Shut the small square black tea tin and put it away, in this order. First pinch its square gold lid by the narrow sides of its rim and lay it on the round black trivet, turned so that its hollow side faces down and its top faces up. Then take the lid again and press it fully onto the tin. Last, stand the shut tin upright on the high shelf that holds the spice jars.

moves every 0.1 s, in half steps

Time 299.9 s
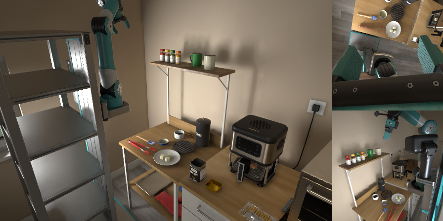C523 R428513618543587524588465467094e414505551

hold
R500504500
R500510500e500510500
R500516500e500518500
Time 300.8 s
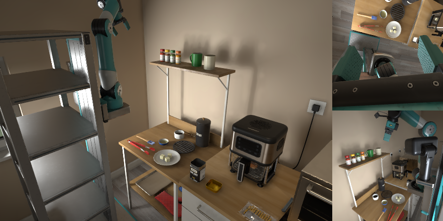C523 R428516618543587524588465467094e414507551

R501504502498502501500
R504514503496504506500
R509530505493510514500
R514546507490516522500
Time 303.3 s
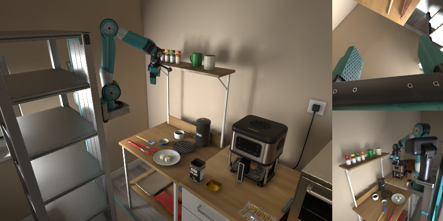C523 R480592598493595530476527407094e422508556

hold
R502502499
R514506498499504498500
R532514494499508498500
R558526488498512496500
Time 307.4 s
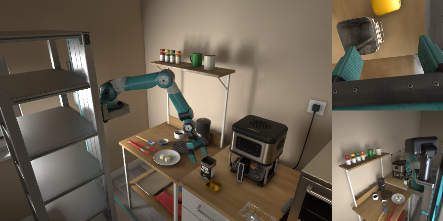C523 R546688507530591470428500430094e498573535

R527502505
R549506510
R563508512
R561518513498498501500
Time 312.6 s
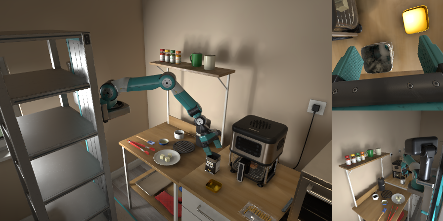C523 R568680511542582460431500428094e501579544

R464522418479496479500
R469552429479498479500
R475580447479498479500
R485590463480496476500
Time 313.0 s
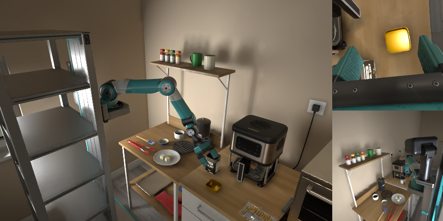C523 R562689497554568450432500427094e501587537

R490596474481496478500
R495590485482498480500
R499572494486498484500
R499550498490498489500
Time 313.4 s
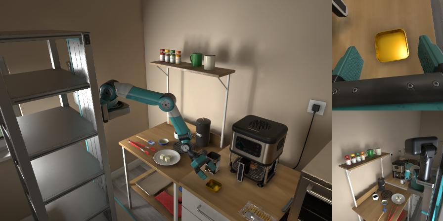C523 R560707493563553444434500425094e499611537

R500524500495500494500
hold
hold
R500500500
R502502499
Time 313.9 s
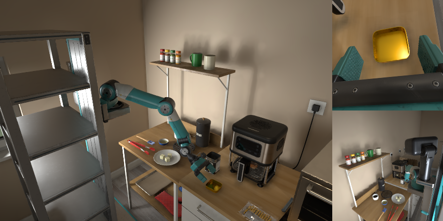C523 R560710493565550443434500425094e499616538

R505508496
R507518492500498500500
R509528487
R513534485500498500500
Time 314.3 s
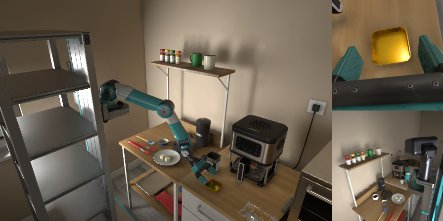C523 R561712491565550443434500425094e497621536

R512534488
R509526491
R505516496
R503510496
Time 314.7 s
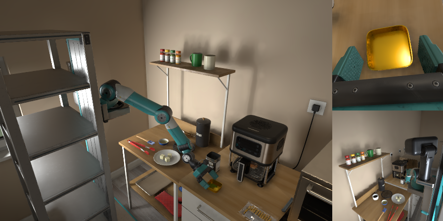C523 R564719489566550443435500424094e494629535

hold
R500502500
hold
R500500500500500500495
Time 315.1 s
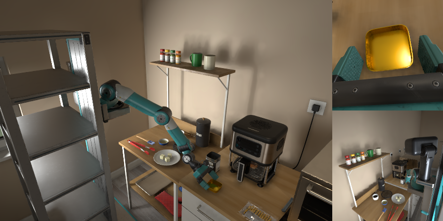C523 R564720489566550444435500424094e493630535

hold
R500500500500500500495
hold
R500498500500500500495
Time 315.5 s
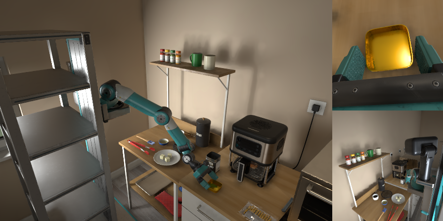C523 R564720489566550443435500424081e493630535

hold
R500498500500500500495
hold
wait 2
R496486502504502503500
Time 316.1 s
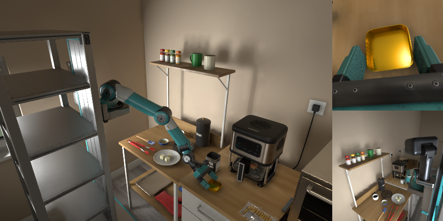C523 R564719489565550444435500424081e493630535

R493468503506504508500
R487438506512508512500
R478418510517510518500
R473402517522514523500
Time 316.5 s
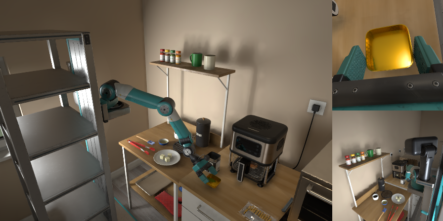C523 R561708490559559445431500427081e499611534

R468402526523514525500
R462408542524514524500
R457418555526514523500
R456434571526514523500
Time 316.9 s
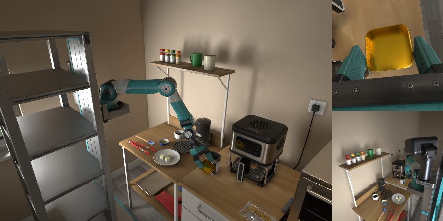C523 R554690498543577452425500434081e500583537

R455448583526516523500
R453466597528516522500
R452480604527514520500
R455498607527514520500
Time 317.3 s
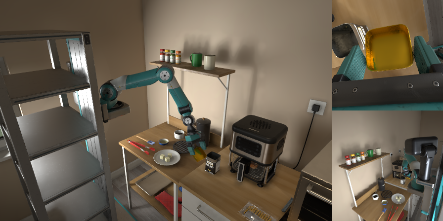C523 R545682514528588462419500442081e498568545

R460508612529514520500
R464520612529514520500
R466526611530514517500
R470534611530514517500
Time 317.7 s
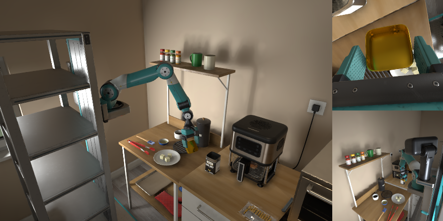C523 R536685539511597480413500451081e498565553

R473538612532514516500
R478542614531514514500
R482544608531514514500
R487548610533514513500
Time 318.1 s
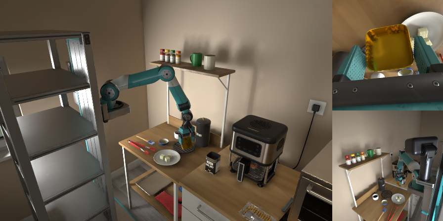C523 R532693562499600501408500460081e499572559

R491548608532514512500
R498550609532514512500
R504550608532514512500
R514548600533512509500
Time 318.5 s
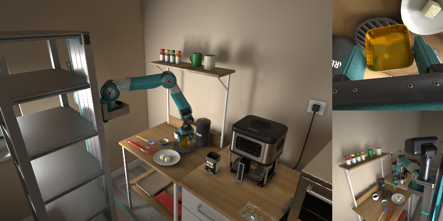C523 R531703584492597523405499470081e502584564

R519544593530512508500
R520534570522510505500
R516522548517508503500
R509510524
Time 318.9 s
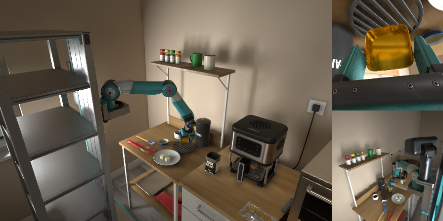C523 R534710599490591539403500476081e502598566

hold
hold
hold
R498504514505500502500
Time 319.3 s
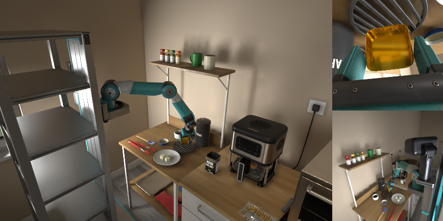C523 R535710600490591541403500477081e502599566

R494506534512500503500
R484512560520500506500
R480516580528500507500
R479528583532500507500
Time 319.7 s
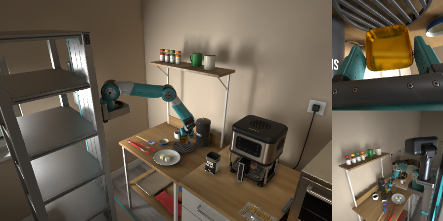C523 R532713611487584552403499477081e501607568

R484536569531500505500
R490536536524500504500
R498532505515500504500
R506524480
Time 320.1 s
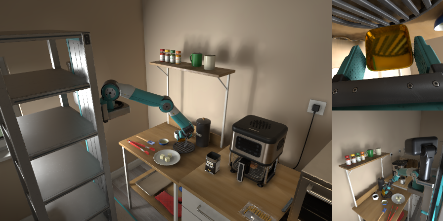C523 R530719620484574565403500477081e496626567

R507518468
R507512464495500498500
R508514465487500495500
R507516468475500494500
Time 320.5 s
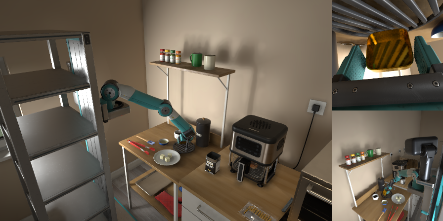C523 R532722613485576564403500477081e496628563

R507516472468500493500
R504516476464500493500
R504516476463500491500
R503516479461500492500
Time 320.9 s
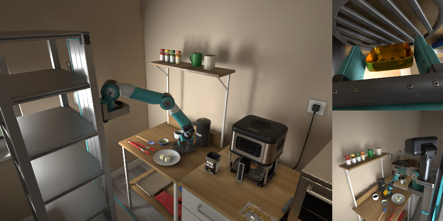C523 R533725607490589545403500477081e499618569

R505518482461500492500
R503520483461500492500
R502522486463500491500
R502522490463500491500
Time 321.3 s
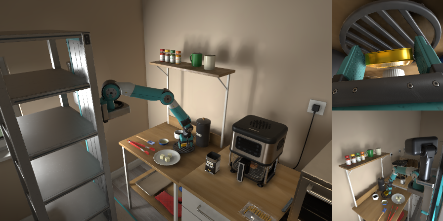C523 R534729604495598520403500477081e497615578

R501520493467500491500
R502514495472500493500
R501510497482500495500
hold
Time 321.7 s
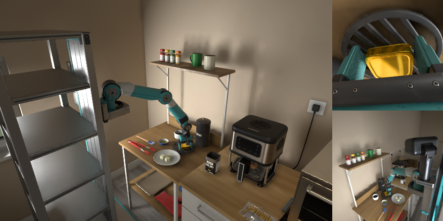C523 R534732602500600501403500477081e494617586

R500502500497500499500
hold
hold
R500504500500500500513
hold
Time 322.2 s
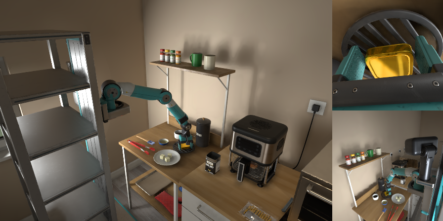C523 R534732602500600500403500477093e494617586

hold
R501498502
R501496502503500501500
R499492503507500501500
